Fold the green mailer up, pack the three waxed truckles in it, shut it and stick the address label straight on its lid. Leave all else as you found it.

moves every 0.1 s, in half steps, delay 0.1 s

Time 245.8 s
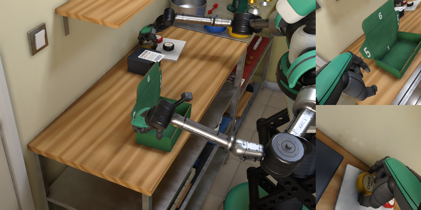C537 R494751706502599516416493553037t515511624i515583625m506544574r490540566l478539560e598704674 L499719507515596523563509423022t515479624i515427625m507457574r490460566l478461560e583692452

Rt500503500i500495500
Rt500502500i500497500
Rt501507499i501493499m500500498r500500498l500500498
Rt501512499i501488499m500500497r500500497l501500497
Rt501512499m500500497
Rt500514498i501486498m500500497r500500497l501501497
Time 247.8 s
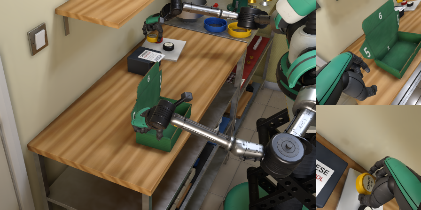C537 R501732692499599516412492546034t515513624i515579625m506545563r490543556l478542551e607701681 L499719507515596523563509423022t515479624i515427625m507457574r490460566l478461560e583692452

R558494375498480499500e532498516
R557496373498480499500e523502508
R558494375499480498500e513504502
R558494375499480498500e501508498
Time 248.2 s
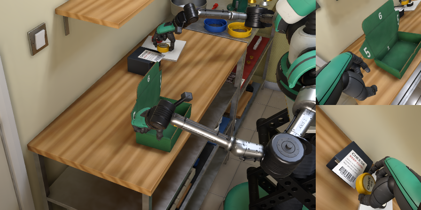C537 R513731665497599516406492533034t515513624i515579625m506546563r490543556l478542551e614701684 L499719507515596523563509423022t515479624i515427625m507457574r490460566l478461560e583692452

R557496373498480499500e491514492
R555496372498480499500
R553494373499482498500
R542494370499484498500
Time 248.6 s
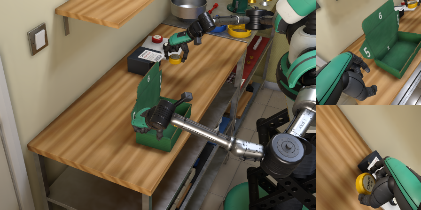C537 R525730638495599515402492519034t515513624i515579625m506546563r490543556l478542551e613704683 L499719507515596523563509423022t515479624i515427625m507457574r490460566l478461560e583692452

R528496365500484500500
R508500360500486500500e420532425
R490502362498490499500e414524408
R472502365498494499500e414516396
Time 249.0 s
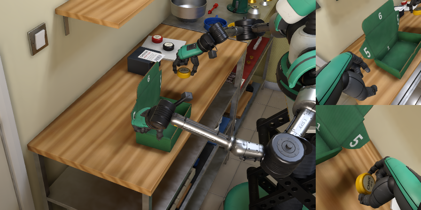C537 R531729609493599515401492507034t515513624i515579625m506546563r490543556l478542551e599711670 L499719507515596523563509423022t515479624i515427625m507457574r490460566l478461560e583692452

R458504366500496500500e421506390
R446504370
R441506373
R440506376
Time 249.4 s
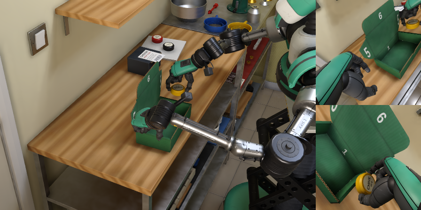C537 R522730580494599515400493504034t515513624i515579625m506546563r490543556l478542551e581712646 L499719507515596523563509423022t515479624i515427625m507457574r490460566l478461560e583692452

R440506376
R444512383e468454397
R450518396e470432415
R462520426e481442441
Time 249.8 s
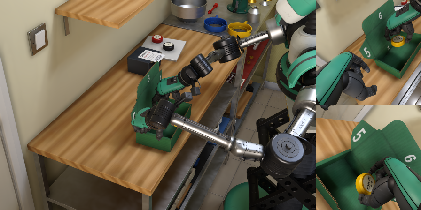C537 R509732553494599515400494504034t515513624i515579625m506546563r490543556l478542551e572706621 L499719507515596523563509423022t515479624i515427625m507457574r490460566l478461560e583692452

R477522455e493466462
R489514482e498486484
hold
R499500502
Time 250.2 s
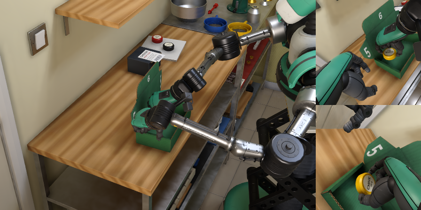C537 R504736541494599515400493504034t515513624i515579625m506546563r490543556l478542551e570697610 L499719507515596523563509423022t515479624i515427625m507457574r490460566l478461560e583692452

hold
R500504500
R500524500e499494504
R498546499e497488505
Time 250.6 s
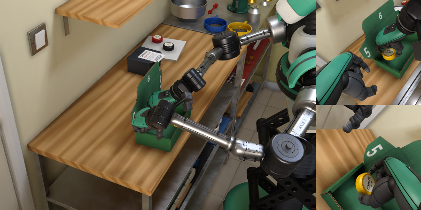C537 R504737541494599514400493504034t515513624i515579625m506546563r490543556l478542551e570697611 L499719507515596523563509423022t515479624i515427625m507457574r490460566l478461560e583692452

R496556501498500501500e499494502
R498558501e504510499
R500548500e505514496
R502536499
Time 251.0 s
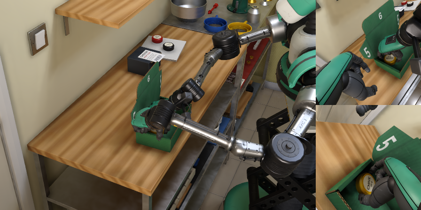C537 R503748541493599514400493504034t515513624i515579625m506546563r490543556l478542551e570697611 L499719507515596523563509423022t515479624i515427625m507457574r490460566l478461560e583692452

R500516500
hold
hold
Rt500511499i501490499
Rt500504500i500497500
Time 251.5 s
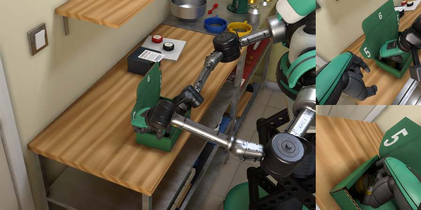C537 R503753541493599513400493504034t515513624i515579625m506546563r490543556l478542551e570699610 L499719507515596523563509423022t515479624i515427625m507457574r490460566l478461560e583692452

Rt500499500i500501500
Rt500499500i500501500
Rt500498500i500501500
Rt500498500i500502500
Rt500494500i500506500m500499502r500499501l500499501
Rt500491500i500510500m500498506r500499502l501497503
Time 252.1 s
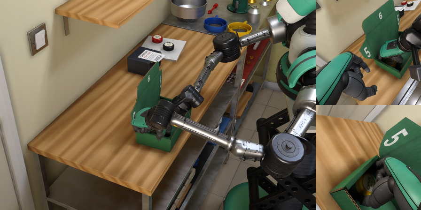C537 R503753541493599513400493504038t515510624i515582625m506546563r490543556l478542551e570699610 L499719507515596523563509423022t515479624i515427625m507457574r490460566l478461560e583692452

Rm500498507r500498506l500499504
Rm500499507r500499504l501498504
Rm500500506r500499506l501499505
Rr500499505
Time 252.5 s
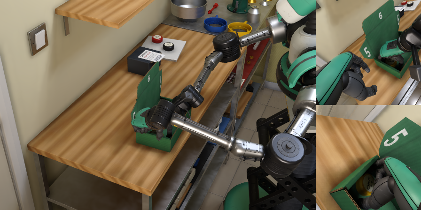C537 R503753541493599513400493504050t515502624i514591625m506543571r490541561l478539555e570699610 L499719507515596523563509423022t515479624i515427625m507457574r490460566l478461560e583692452

Rl500500504
Rm500500501l500500502
R502496499r500500501
R502476499
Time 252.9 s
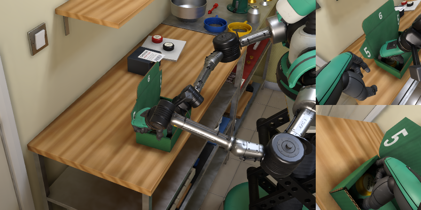C537 R503753541493599513400493504050t515502624i514591625m506543574r490540565l478539559e570699610 L499719507515596523563509423022t515479624i515427625m507457574r490460566l478461560e583692452

R504452499
R506424500
R512408507e483444519
R520422527e482444540
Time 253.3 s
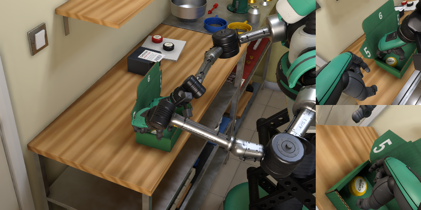C537 R504741541493599513400493504050t515502624i515591625m506543574r490540566l478539559e569695612 L499719507515596523563509423022t515479624i515427625m507457574r490460566l478461560e583692452

R529448552
R541472584
R551488614
R560498631e528506635
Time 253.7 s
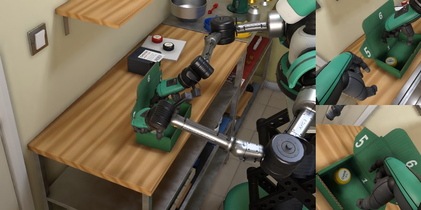C537 R511730555493599513400492504050t515502624i515591625m506543574r490540566l479539559e567688626 L499719506515596523563509423022t515479624i515427625m507457574r490460566l478461560e583692452

R564498636e543500637
R564496638e557498635
R562498638e575498631
R555500640501502498500e591500624
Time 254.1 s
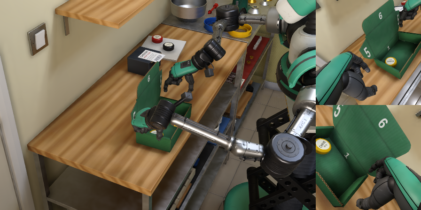C537 R525730584492599513400492504050t515502624i515591625m506543574r490540566l479539559e577689655 L499719507515596523563509423022t515479624i515427625m507457574r490460566l478461560e583692452

R546500645
R530502648501504498500
R514502650
R499504648501506498500
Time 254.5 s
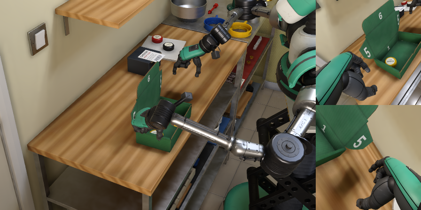C537 R533729615493599513400492506050t515502624i515591625m506543574r490540566l479539559e600688680 L499719507515596523563509423022t515479624i515427625m507457574r490460566l478461560e583692452

R486504648500508500500
R475504646500508500500
R469504646502506499500
R468506644502508499500
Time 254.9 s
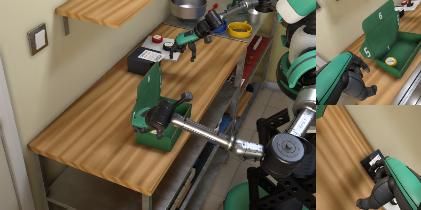C537 R530730647494599514401493510050t515502624i515591625m506543574r490540566l479539559e623683691 L499719507515596523563509423022t515479624i515427625m507457574r490460566l478461560e583692452

R468506644500508500500
R468504644500508500500
R468504644501508502500
R469504640501508502500e498494501
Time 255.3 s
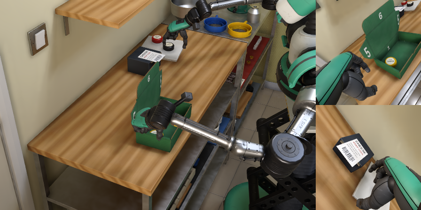C537 R523732679496599514402493516050t515502624i515591625m506543574r490540566l479539559e631681693 L499719507515596523563509423022t515479624i515427625m507457574r490460566l478461560e583692452

R470508629500506500500
R477520600500506500500
R485538571
R492548538502502501500
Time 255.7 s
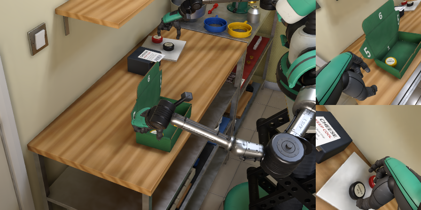C537 R518735704496599514402494521050t515502624i515591625m506543574r490540566l479539559e629681692 L499719507515596523563509423022t515479624i515427625m507457574r490460566l478461560e583692452

R496546514
R498530501
hold
hold
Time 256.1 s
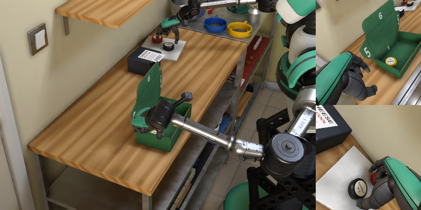C537 R517743708496599515403493521050t515502624i515591625m506543574r490540566l479539559e626683692 L499719507515596523563509423022t515479624i515427625m507457574r490460566l478461560e583692452

hold
R504514501t500504500i500497500
R507528502t501506500i501496500
R504534501t501516500i501486500m500500498r500500498l500501498
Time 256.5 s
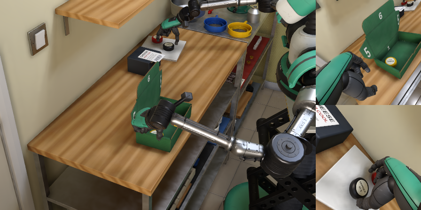C537 R518745707496599515403493521048t515504624i515590625m506543574r490540566l479539559e627683692 L499719507515596523563509423022t515479624i515427625m507457574r490460566l478461560e583692452

R502532499t500503500i500498500m500500501r500500501l501500500
R502520499t500498500i500502500m500500501r500500501
R500506500t500493500l500500501
Rt500496500
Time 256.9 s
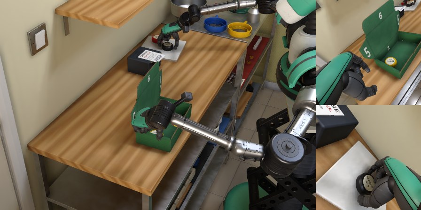C537 R518751708496599515403493521041t515508624i515586626m506543574r490540566l479539559e626685691 L499719507515596523563509423022t515479624i515427625m507457574r490460566l478461560e583692452

Rt500499500
Rt500504500i500497500
Rt500506500i500495500
hold
Rt500504500i500495500
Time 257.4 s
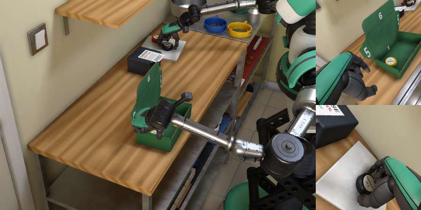C537 R518751708496599515403493521038t515510624i515584625m506543575r490540566l478539559e626685691 L499719507515596523563509423022t515479624i515427625m507457574r490460566l478461560e583692452

Rt500504500i500495500
Ri500495500
Rt500501500i500498500
Rt500506500i500494500m500500498r500500499l501500499
Rt501511499i501489499m500500497r500500497l501500497
Rt501513499i501487499m500500497
Rt501514498i501486498m500500497r500500497
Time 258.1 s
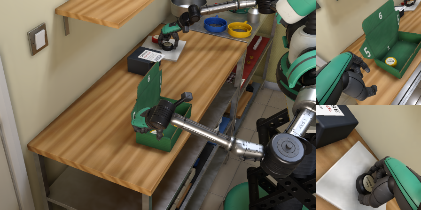C537 R518751708496599515403493521033t515513624i515579626m506543573r490540565l479539558e626685691 L499719507515596523563509423022t515479624i515427625m507457574r490460566l478461560e583692452

Ri501486498m500500497r500500497l501500498
Rm500500497l501501498
Rm500500497r500500497l500500498
Rm500500497r500500497l500500498
R500496500
R500476500m500500497r500501497l500501498
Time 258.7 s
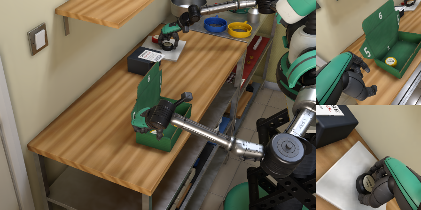C537 R518751708496599515403493521033t515513624i515579626m506544567r490540560l479540554e626685691 L499719507515596523563509423022t515479624i515427625m507457574r490460566l478461560e583692452

R501454498499500498500
R503432489
R505422474m500501498r499501499l500501499
R509436445502498499500
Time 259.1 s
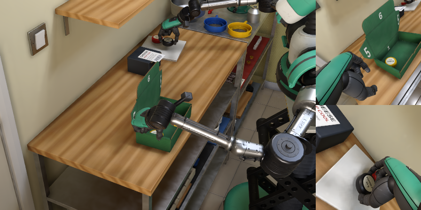C537 R518742707497599515402494521033t515513624i515579626m506544564r490541557l479540552e627683692 L499719507515596523563509423022t515479624i515427625m507457574r490460566l478461560e583692452

R518462418502496499500
R522478388500494500500r500501499l500501499
R527488368499492498500
R528494359499492498500e494496500
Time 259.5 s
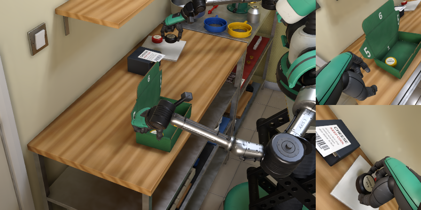C537 R521732690496599515402493518033t515513624i515579626m506545563r490542556l478542551e631681693 L499719507515596523563509423022t515479624i515427625m507457574r490460566l478461560e583692452

R530494356498492501500
R530492356498492501500
R530494358499492498500
R528494357499492498500
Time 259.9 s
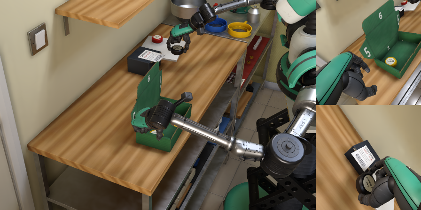C537 R528731659495599515401493513033t515513624i515579626m506545563r490542556l478542551e628681692 L499719507515596523563509423022t515479624i515427625m507457574r490460566l478461560e583692452

R526494357499494498500e426514480
R518496358499494498500
R509496356500494500500
R494500356500494500500
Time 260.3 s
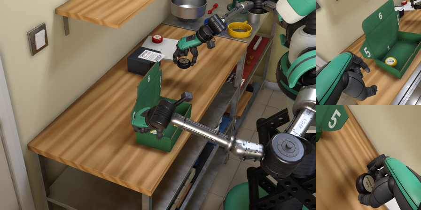C537 R533729628495599515401493508033t515513624i515579626m506545563r490542556l478542551e612685687 L499719507515596523563509423022t515479624i515427625m507457574r490460566l478461560e583692452

R480502356e382522413
R464504358498496499500e389514396
R452504362e403510386
R443506366e415508379
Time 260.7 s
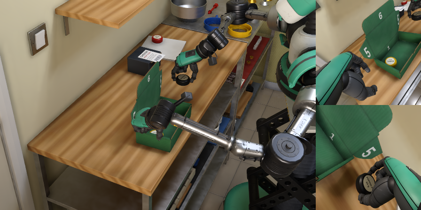C537 R528730597495599514400494505033t515513624i515579626m506545563r490542556l478542551e587690669 L499719507515596523563509423022t515479624i515427625m507457574r490460566l478461560e583692452

R439510372e431506374
R438514378e448506377
R446518391e466504387
R462524419e482506416
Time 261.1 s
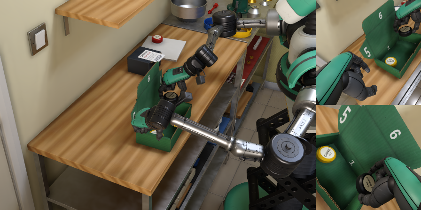C537 R515732569495599514400495504033t515513624i515579626m506545563r490542556l478542551e571691642 L499719507515596523563509423022t515479624i515427625m507457574r490460566l478461560e583692452

R477524450
R488514479
hold
R499500502
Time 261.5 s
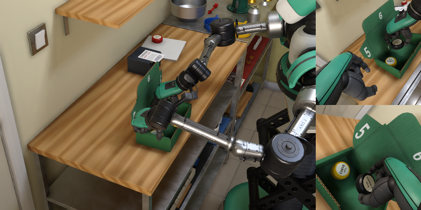C537 R509737556495599514400494504033t515513624i515579626m506545563r490542556l478542551e568692629 L499719507515596523563509423022t515479624i515427625m507457574r490460566l478461560e583692452

R501500502501500502500
hold
Rt500514499r500501500
R500502500
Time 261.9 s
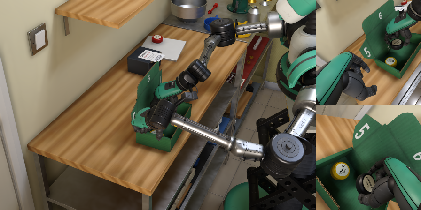C537 R509737557494599514400494504033t515513624i515579626m506545563r490542556l478542551e568692629 L499719507515596523563509423022t515479624i515427625m507457574r490460566l478461560e583692452

R500524500
R500546500
R502556499
R502554499
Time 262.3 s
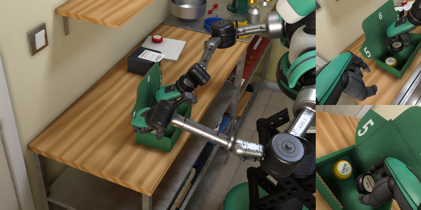C537 R509742557494599514400494504033t515513625i515579626m506545563r490543556l478542551e569695629 L499719507515596523563509423022t515479624i515427625m507457574r490460566l478461560e583692452

R502546501
R501532502
R500516500e500500500
R500504500
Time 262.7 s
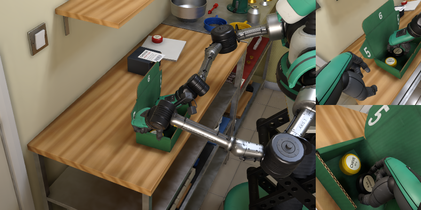C537 R509752557494599514400494504033t515513625i515579626m506545563r490543556l478542551e570699628 L499719507515596523563509423022t515479624i515427625m507457574r490460566l478461560e583692452

hold
hold
Rt500507499i501493499
Rt501500500i500499500
Rt500499500i500501500
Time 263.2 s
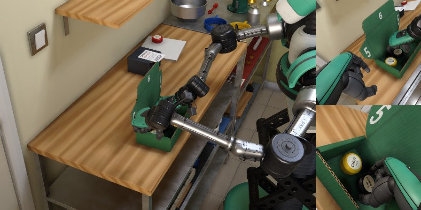C537 R509753557494599514400493504034t515513624i515579625m506545563r490543556l478542551e570699628 L499719507515596523563509423022t515479624i515427625m507457574r490460566l478461560e583692452

Rt500499500i500502500
Rt500498500i500502500
Rt500497500i500503500
Rt500493500i500508500m500499504r500498503l500498503
Rt500492500i500510500m500498507r500497504l500499503
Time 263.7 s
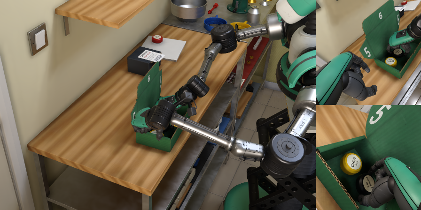C537 R509753557494599514400493504038t515510625i515582626m506545563r490543556l478542551e570699628 L499719507515596523563509423022t515479624i515427625m507457574r490460566l478461560e583692452

Rm500499509r500498506l501498506
Ri500503500l501499503
Rm500501504
Rr500500502l500500502
